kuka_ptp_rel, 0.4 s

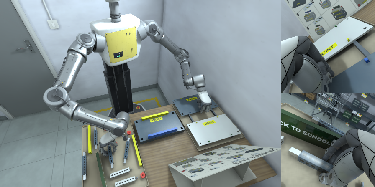R joints 58 52 -75 88 -130 101 -23, 586 -346 24, 19 -4 -98, -23 -97 0, 28, tips 15 29 135, 26 73 135, 7 73 136, -11 44 71. L joints 15 48 -31 104 26 -46 30, 652 329 33, 20 -5 -98, -95 24 -21, 0, tips 22 -47 87, 19 -50 134, 7 -47 80, -11 -44 71. Torso joints 825. Base. Camera 1001 -354 871, -62 34 -71, 50 87 -2

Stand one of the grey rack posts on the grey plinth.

R: PTP_REL {A1 -0.01, A2 -0.02, A3 0.01, A4 -0.07, A5 -0.01, A6 -0.02, A7 -0.05}
R: GRIP(0.6)
R: SET_thumb({thumb_x 4.0, thumb_y 21.6, thumb_z -1.6})
R: SET_index({index_x -0.9, index_y -10.9, index_z 0.6})
R: SET_middle({middle_x -0.9, middle_y -15.5, middle_z -1.1})
L: PTP_REL {A1 0.04, A2 -0.02, A3 -0.02, A4 -0.05, A5 0.01, A6 -0.01, A7 -0.01}
